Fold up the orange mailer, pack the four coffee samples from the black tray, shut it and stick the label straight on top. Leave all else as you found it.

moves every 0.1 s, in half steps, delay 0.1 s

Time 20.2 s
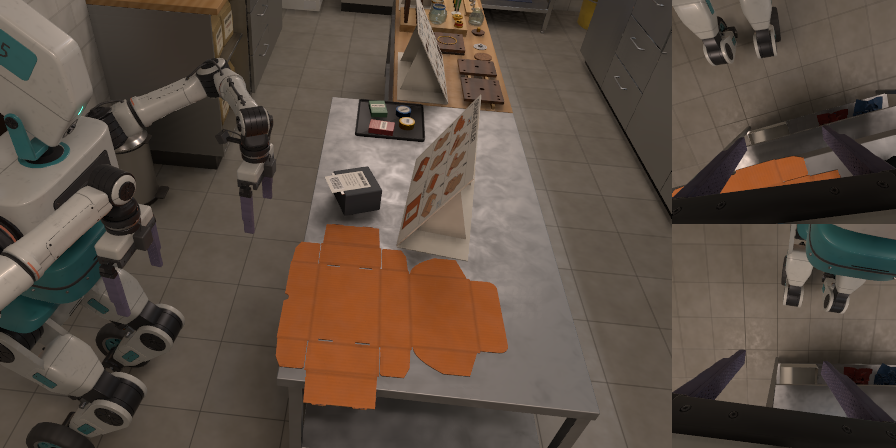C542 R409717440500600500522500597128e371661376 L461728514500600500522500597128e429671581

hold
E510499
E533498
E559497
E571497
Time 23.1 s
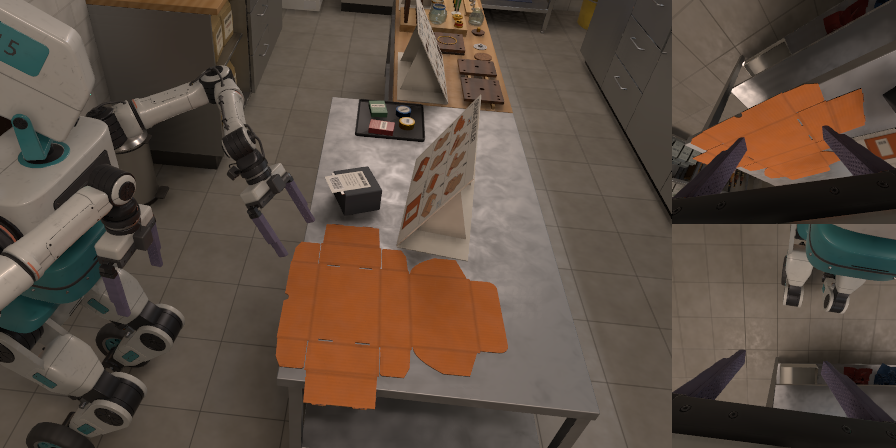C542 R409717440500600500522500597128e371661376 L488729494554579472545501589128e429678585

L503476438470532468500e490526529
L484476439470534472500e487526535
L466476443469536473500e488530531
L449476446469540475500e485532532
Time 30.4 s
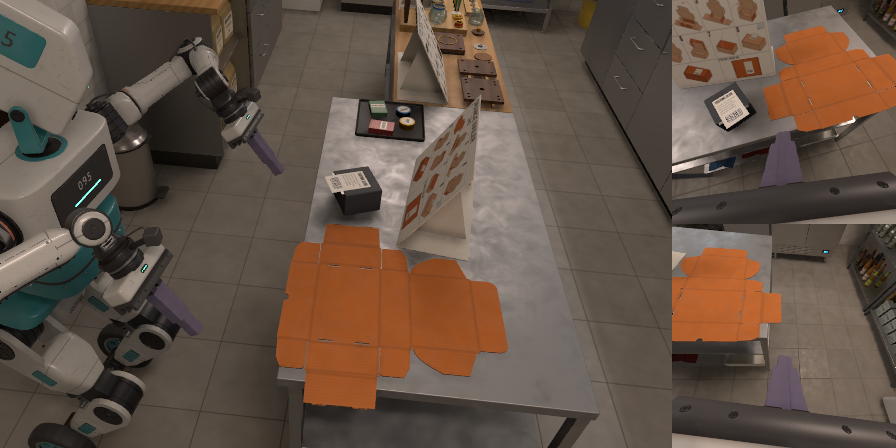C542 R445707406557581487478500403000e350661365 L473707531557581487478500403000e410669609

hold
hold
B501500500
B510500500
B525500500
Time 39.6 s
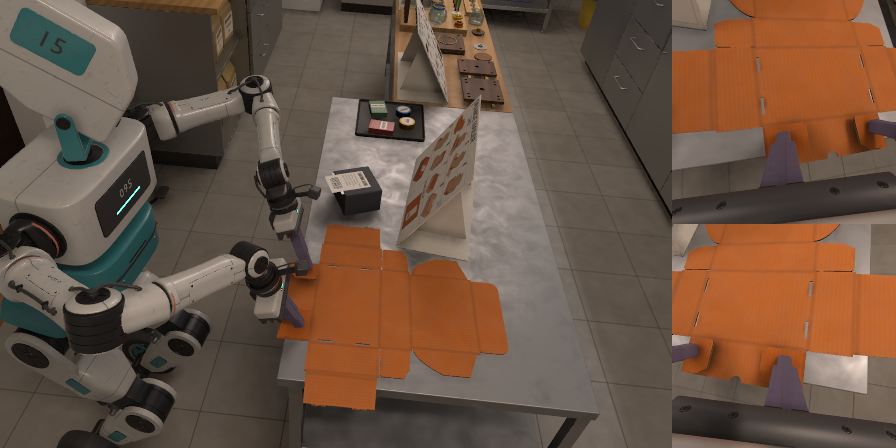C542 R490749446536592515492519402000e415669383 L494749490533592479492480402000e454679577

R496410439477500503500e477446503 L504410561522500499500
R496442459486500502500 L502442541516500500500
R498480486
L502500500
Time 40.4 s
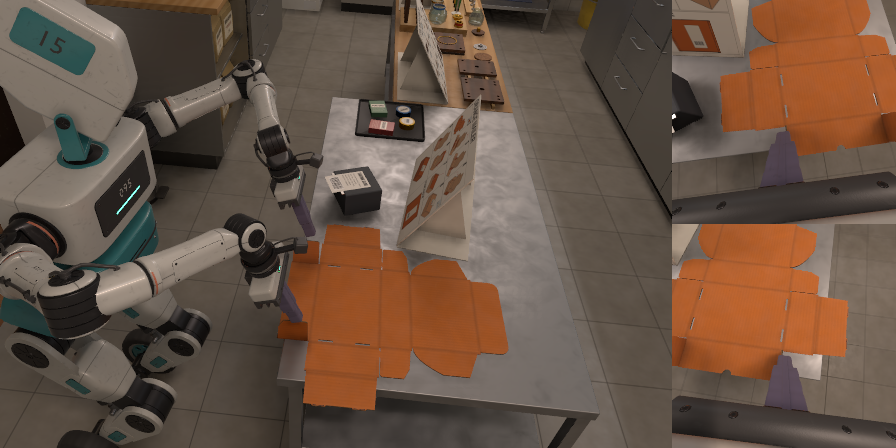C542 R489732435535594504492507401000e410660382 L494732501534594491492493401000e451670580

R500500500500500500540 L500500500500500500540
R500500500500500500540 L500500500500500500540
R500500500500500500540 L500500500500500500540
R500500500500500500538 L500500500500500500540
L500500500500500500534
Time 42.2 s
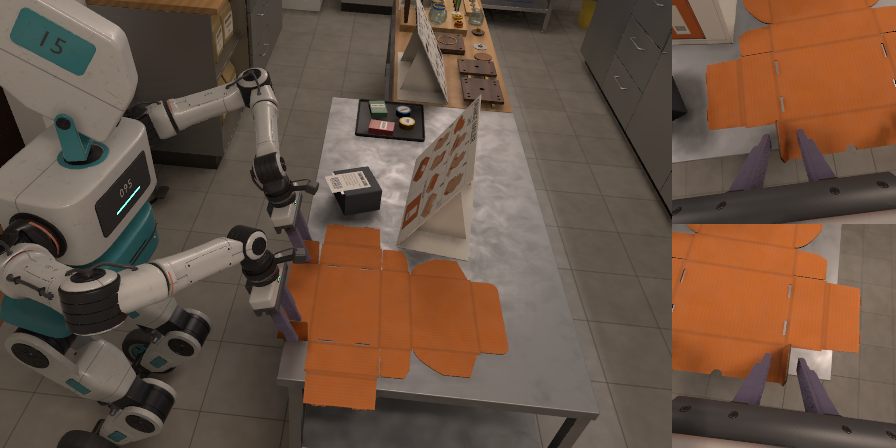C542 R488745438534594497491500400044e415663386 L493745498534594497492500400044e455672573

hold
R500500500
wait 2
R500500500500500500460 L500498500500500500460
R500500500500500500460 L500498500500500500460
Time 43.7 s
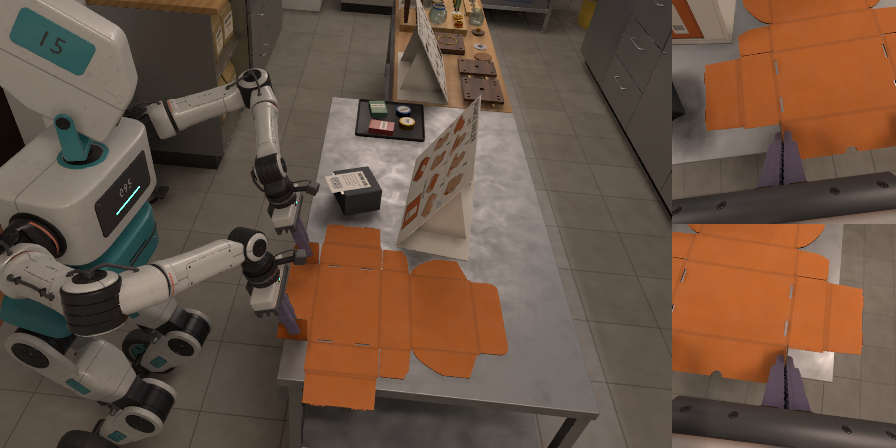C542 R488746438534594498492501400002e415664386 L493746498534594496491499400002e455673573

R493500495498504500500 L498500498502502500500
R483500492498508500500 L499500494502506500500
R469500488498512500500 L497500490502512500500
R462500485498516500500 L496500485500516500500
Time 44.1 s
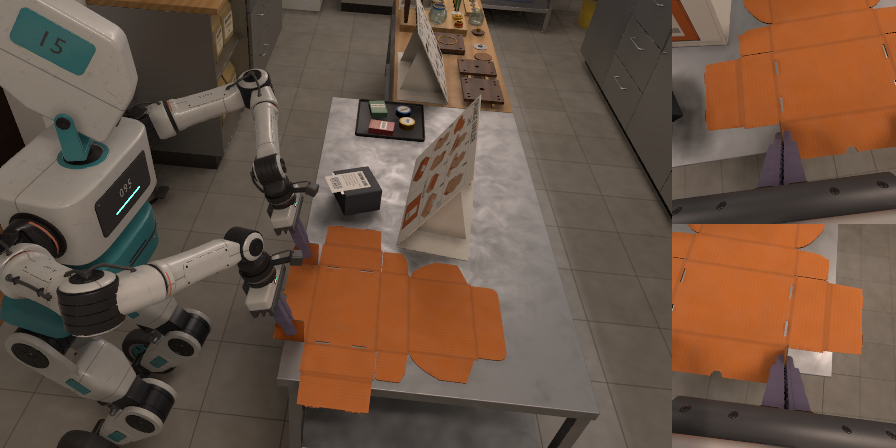C542 R485746437534594497488501401002e414663385 L493746497534594495488500401002e455673573

R465500487498516502500 L498500486500516500500
R475500490498512502500 L499500490502512500500
R487500492 L499500494
R495500495
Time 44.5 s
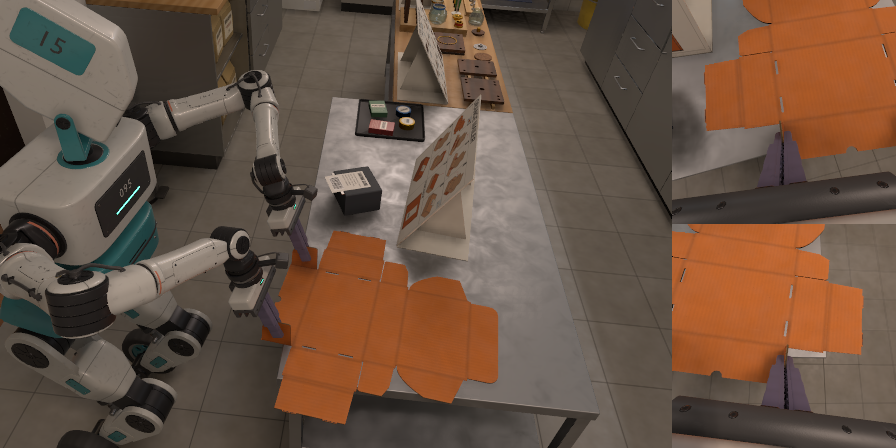C542 R479746435534594493478501402002e412661383 L492746494533594492478499403002e455674572

hold
L502500502
R500500498498500500528 L502500502500500500528
hold
hold
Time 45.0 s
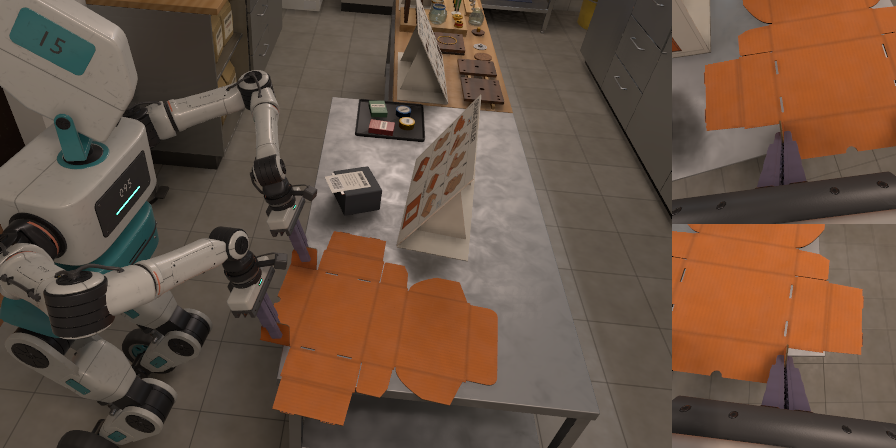C542 R479746435534594493478501402002e411661383 L492746493533594491477499403002e455674572

hold
R500498500500500500500
hold
hold
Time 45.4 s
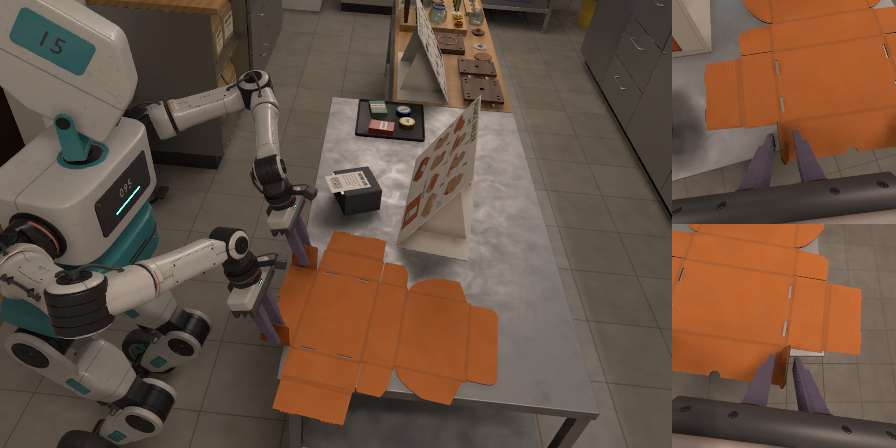C542 R479746434533594492478500403030e411661383 L492746494533594492478499403030e455674573

R495488503 L496488501
R489472505e492480503 L490472503
R483454504 L483454504
R479444503 L479442505
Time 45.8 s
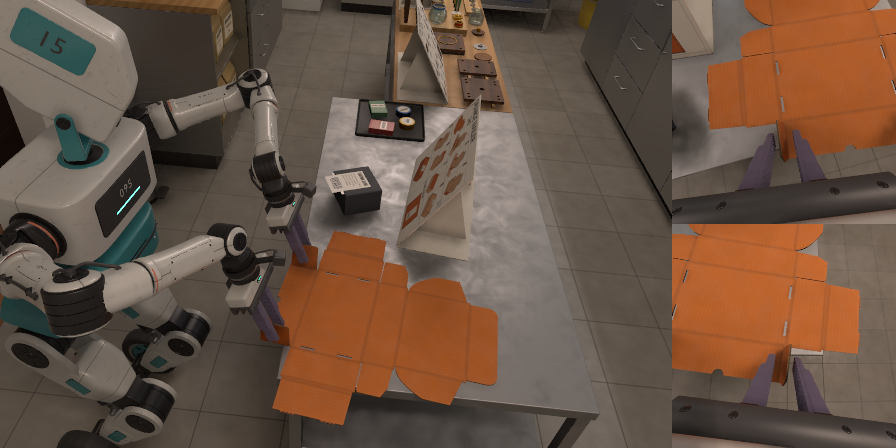C542 R478743435534594493478500403030e410659383 L491743494533594492477499403030e455672573

R481448503 L481448503
R485462504 L486464502502500500500
R494482503 L494480501
R498494502
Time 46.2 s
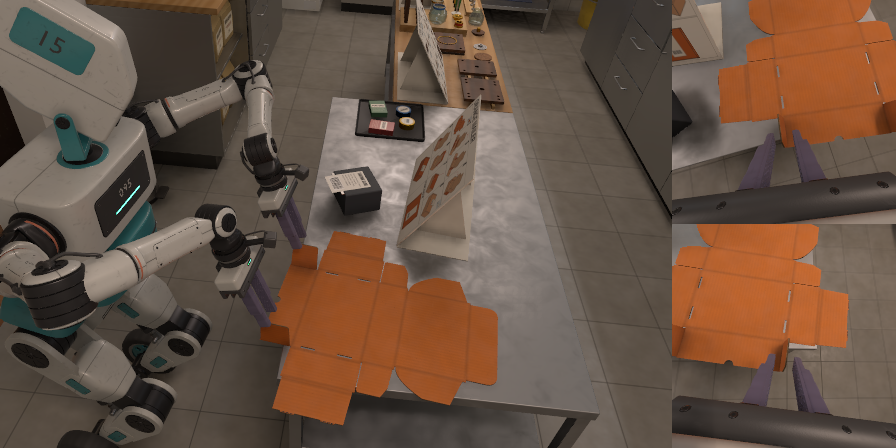C542 R474732436534594493478500403030e406654382 L487732495533594492478500403030e453667574

hold
hold
R516500488500500500470 L518500503500500500470
R534500476 L540500506498500498500
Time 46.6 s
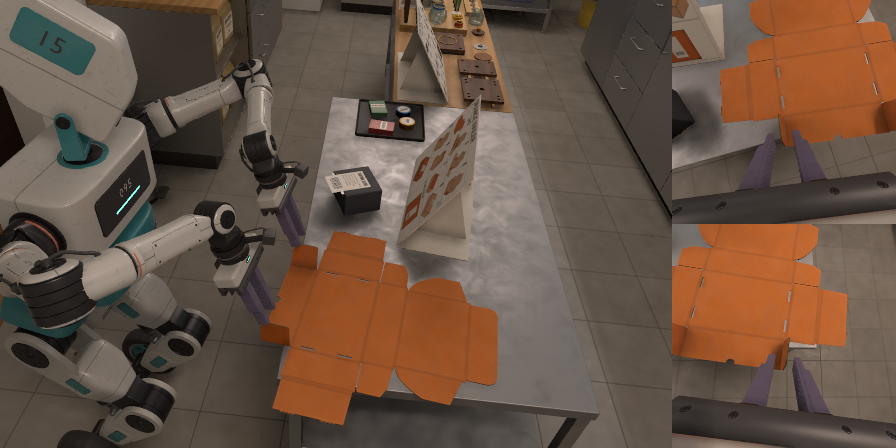C542 R473731436534594493478500403030e406654382 L487731495533594492478500403030e453667574

R554500463498500498500 L563500509
R571500451499500496500 L585498514499500496500
R585498443499500494500e514516504 L599498516499500494500e506506489
R589498440499500494500e519516511 L605498515499500494500
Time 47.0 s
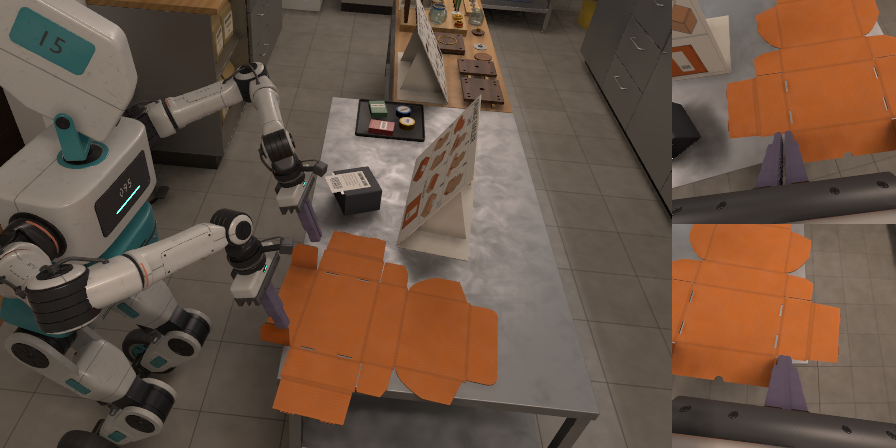C542 R485731428535593492478500403000e408657382 L501731497535593492478499403000e454669574

R589498440499500494500 L609496515499500494500
R590498438499500494500 L609498517499500494500
R592498438497500494500 L609498517499500492500
R591500440497502494500 L609498515499500492500
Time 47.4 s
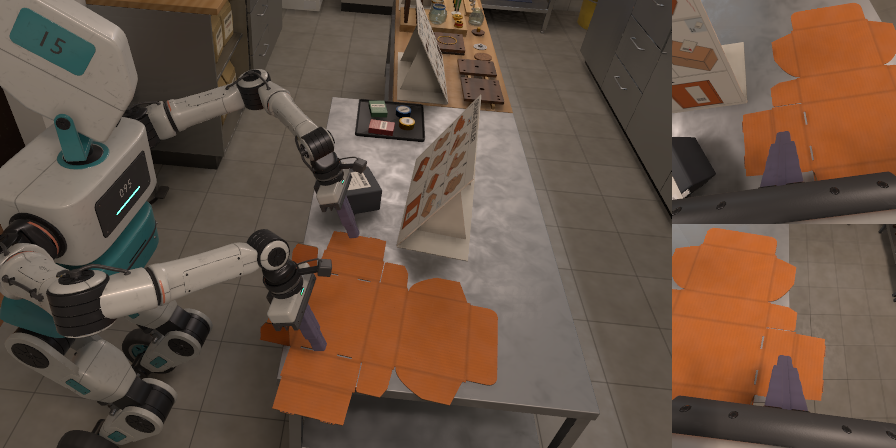C542 R504730415538592492478500402000e413662384 L524731501537592491478500403000e456672568

R589508442499500494500 L607506515499500492500
R582520445499500494500 L597520512
R558548462499500494500 L568548507499500494500
R533570482 L536570501
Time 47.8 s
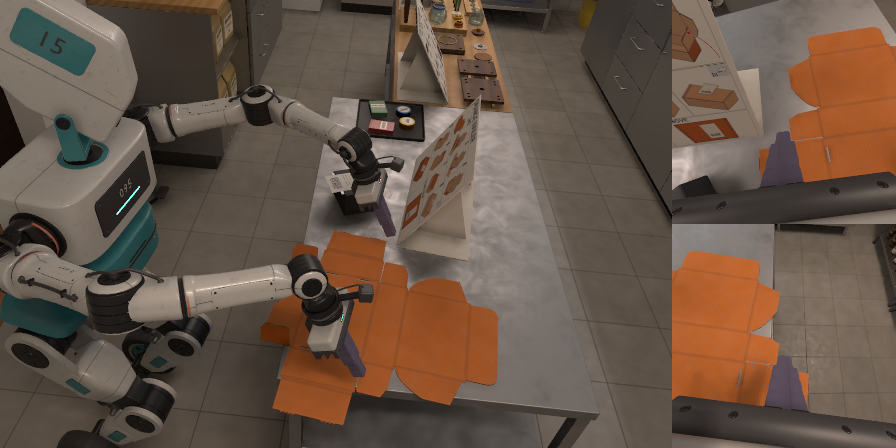C542 R523733401540591491477500403000e422671393 L547733504541591491478500403000e460677556

R515564494 L514562500
R504542501 L504542499
R500518502 L500520500
hold
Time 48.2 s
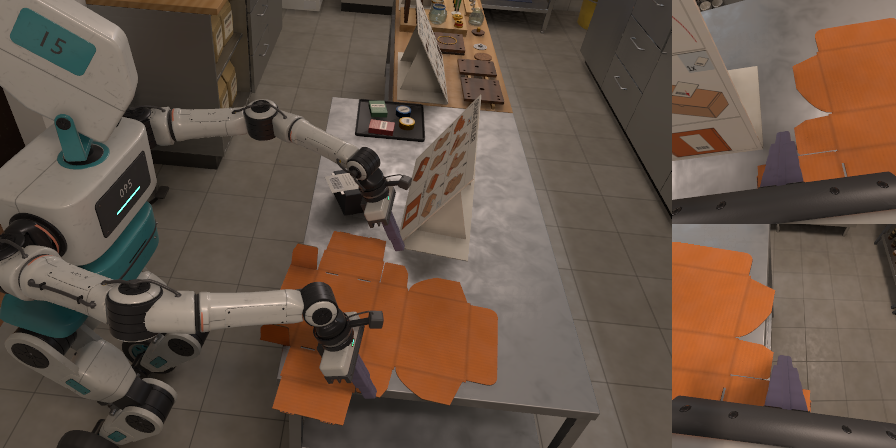C542 R528745399542590491478500403000e425679395 L552745504542590490477500403000e461684553

hold
R500500500
hold
R500504500 L500502500
R500508500 L500506500
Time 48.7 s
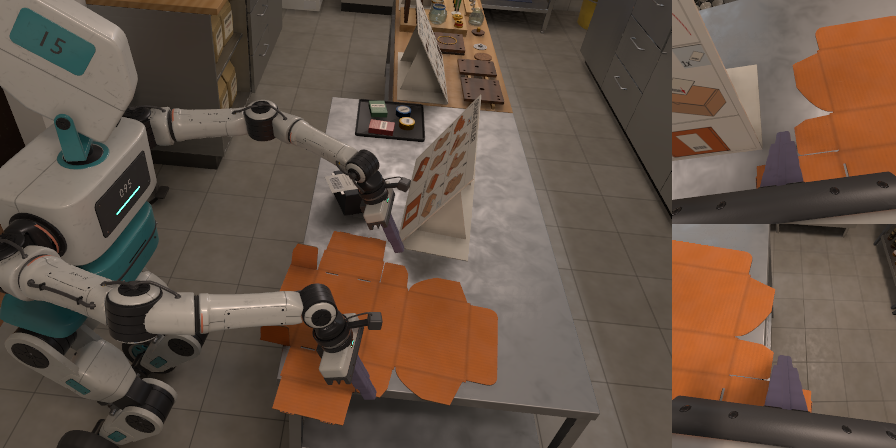C542 R528746399542590490478500403000e425679395 L552746504543590490478500403000e461684554

R500514502 L500514500
R500518502 L500520500
R502522502498500500500 L500522498
R502524502 L500522498
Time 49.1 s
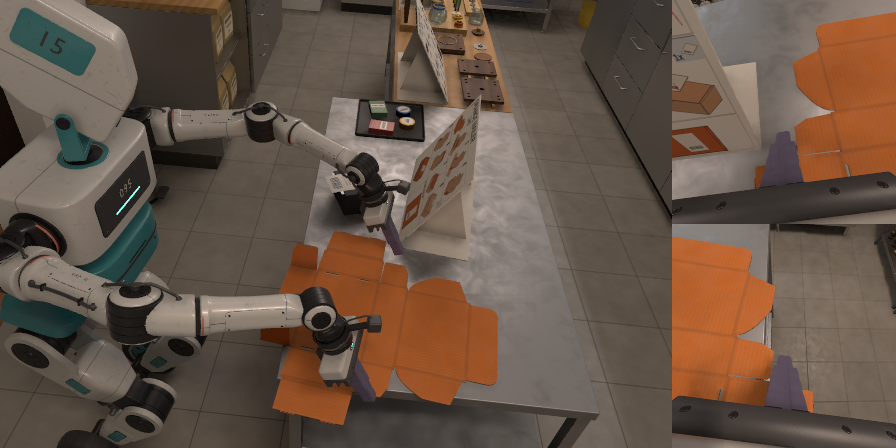C542 R528749399542590490478500403000e425680395 L552749504543590490478500403000e461685554

R501522504 L500522498
R501518504 L501516496
R501510506500500498500 L499508494
R501504508 L497502492
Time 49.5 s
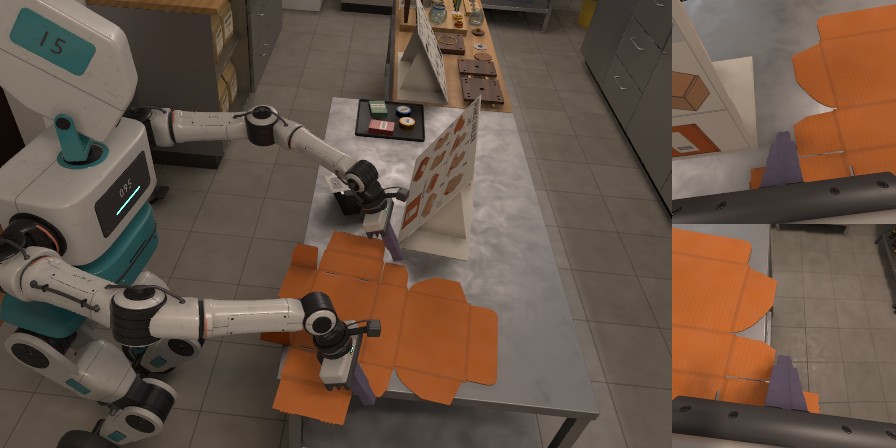C542 R528753400542590490478499403000e426683396 L552753504543590490478500403000e461688553

R503500510 L496502487
R504500513 L498502486
R503500510 L498502486
hold
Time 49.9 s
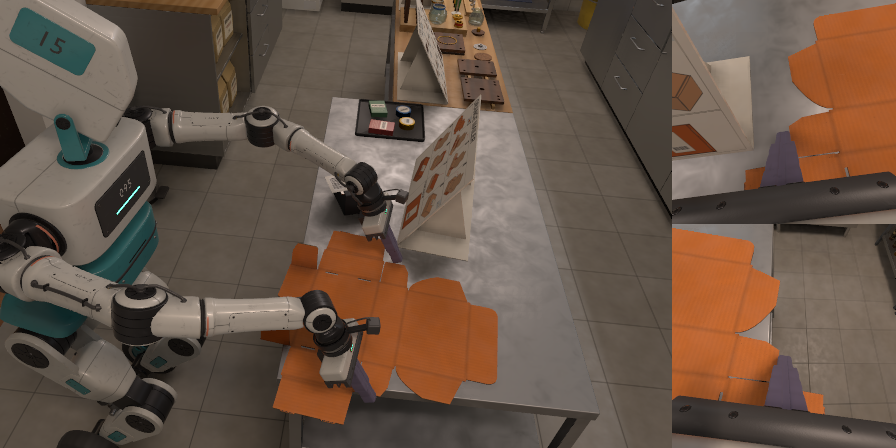C542 R529754402543590489477499403000e426683396 L551753502543590491478500402000e461688552

R501496508504500501500 L497498490496500501500
R503490508508498499500 L497492490492500501500
R503482510512498498500 L497482490488502502500
R502474512515498496500 L498472488483502504500
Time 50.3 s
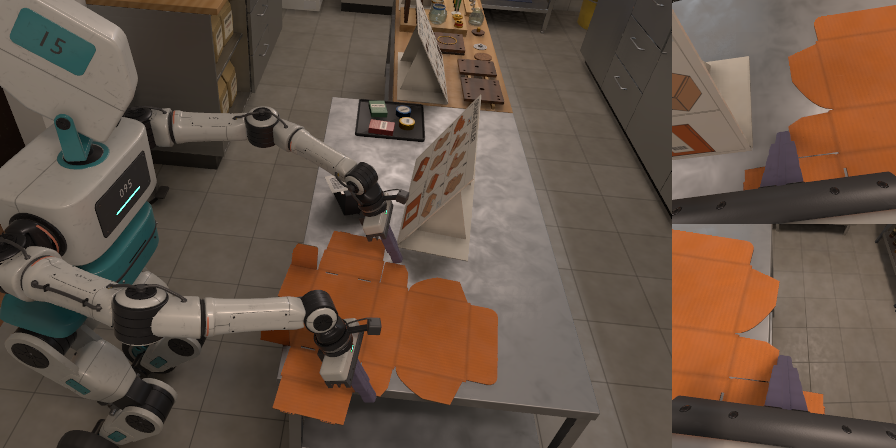C542 R529753402543590491477501403000e426683396 L551753502543590490478499402000e461688552

R502468516519498495500 L496466485481502505500
R505462521521500495500 L495462481479500505500
R507462525521500495500 L493462475479500503500
R508464531519498495500 L494464469479502503500
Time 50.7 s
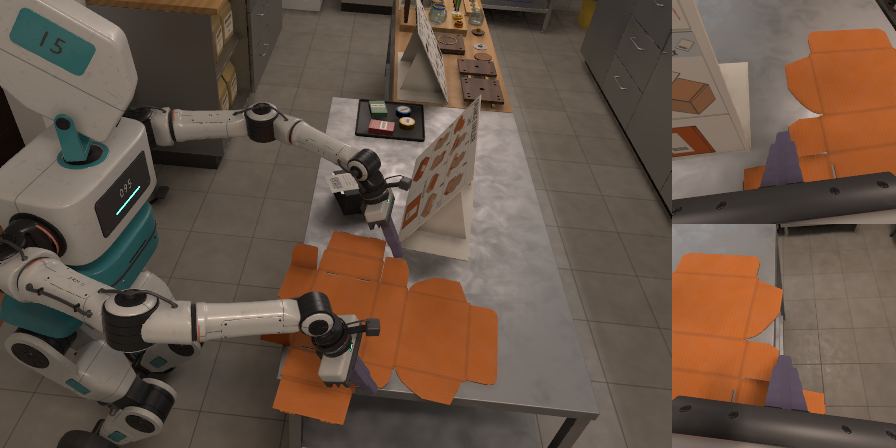C542 R529746404546589502477514404000e424681392 L551746500540589478478486403000e461686556

R506474529515498496500 L494474471485502504500
R503488521 L497488481
R498504498494500501500 L500504502506500499500
R494516471479500505500 L506518527521500495500
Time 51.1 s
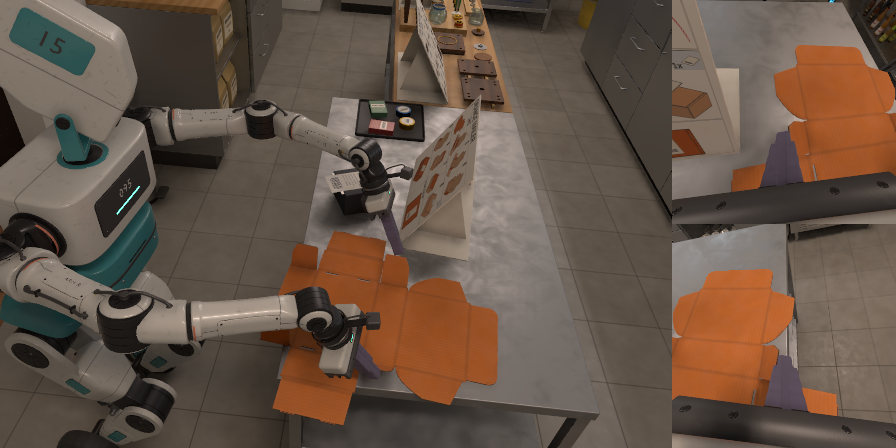C542 R530741408548587510478523405000e423680391 L550740496538587470478476405000e461685556

R491534460471500508500 L509534538529500494500
R494552469471500508500 L508552531529500494500
R496550483479500505500 L504550517521500495500
R499524492 L503526506
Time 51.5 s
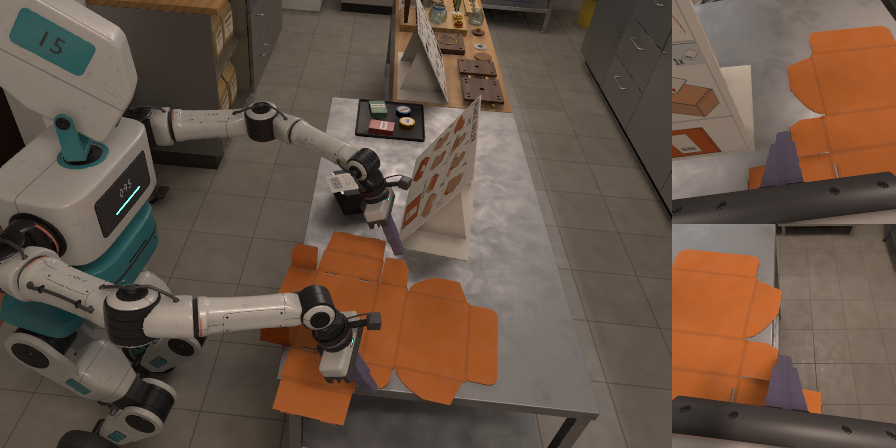C542 R529746403544590496478507403000e425681394 L551746501541590484478493403000e461686553

hold
R500498500
hold
R500506502 L498504498
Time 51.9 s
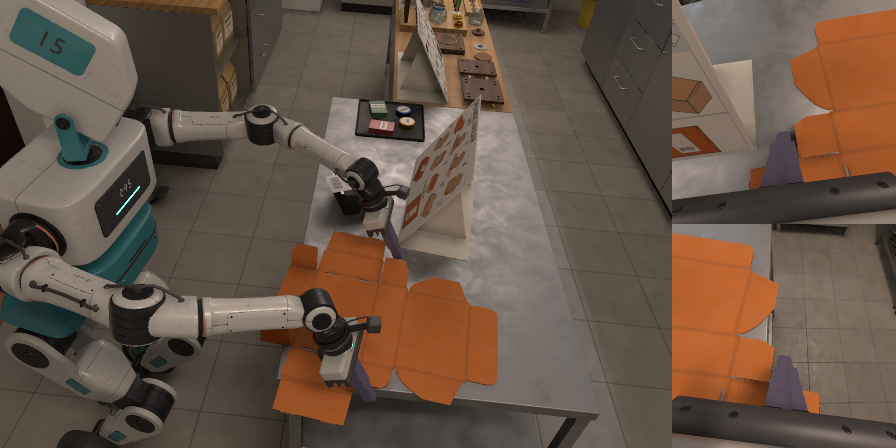C542 R528751401543590490478500403000e426682395 L552751503543590490478499403000e461687553

R501514504 L497512494
R503514508498500500500 L497514490
R504508515e506496513 L496508485
R504498517512500498500 L496498485488500502500
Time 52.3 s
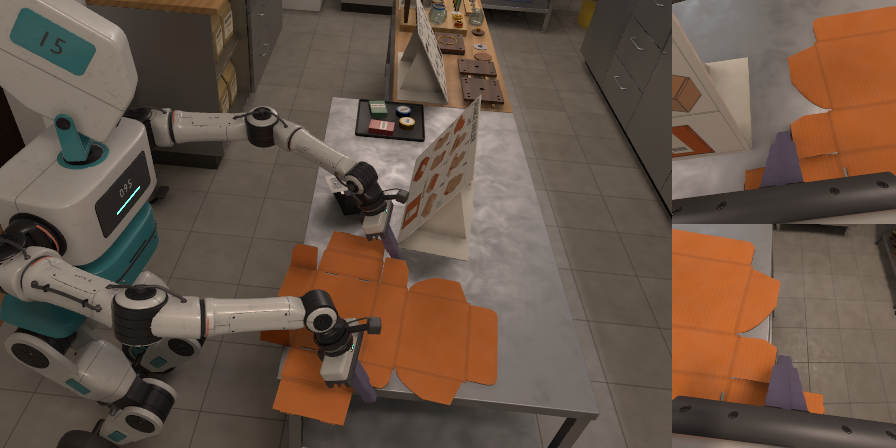C542 R529753402543590490478499403000e426683396 L551753501543590490478499403000e461688552

R502488514538500491500 L496490487464500509500
R503484519552498489500 L495484481450500513500
R505478521552500489500 L495478477448500511500
R508474529540500489500 L494476471460500509500
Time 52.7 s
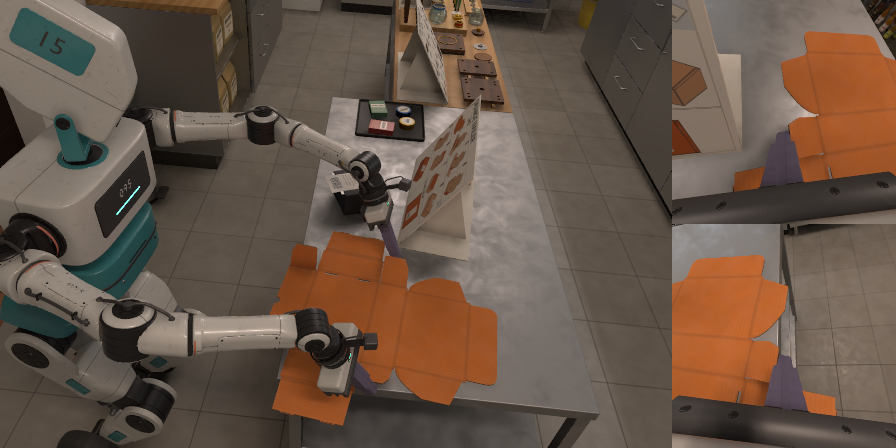C542 R529750406548586515479528406000e423685390 L550750498537586465479471407000e461690558

R509478536519500495500 L493478465481500503500
R510484542500500500500 L490482456498500500500
R513486550488500502500 L489486450512500498500
R513490554479500505500 L489490446521500495500
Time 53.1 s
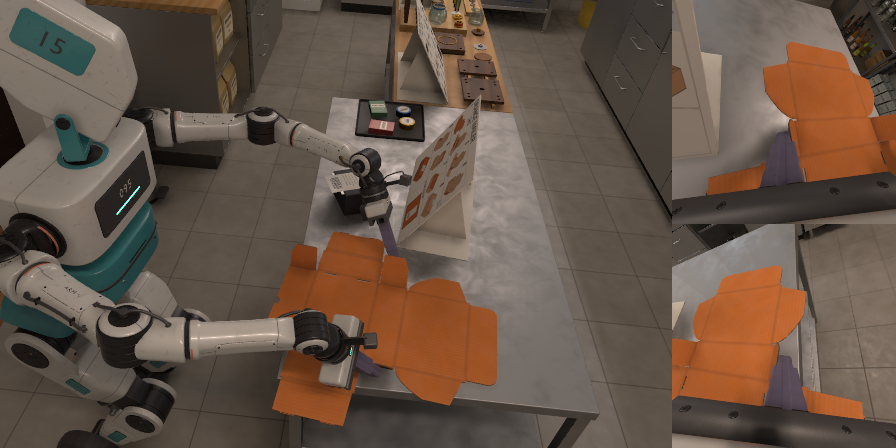C542 R531746413551582526480540411000e422686388 L549746491534582454480459411000e460692560

R512492556475500505500 L488492442525500493500
R512502558477500505500 L488502444523500495500
R513516552483502504500 L489516448517500496500
R511528540 L491530460508500497500
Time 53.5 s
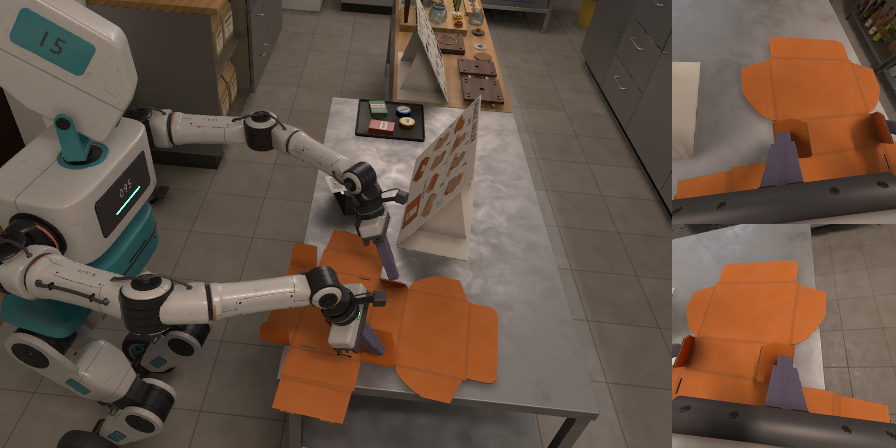C542 R534745427547588510479523405000e428682401 L546745477538587469478476405000e461687546

R505536523498500500500 L495536477
R503530510 L497530490
hold
R499486492498500502500 L503486508502500500500
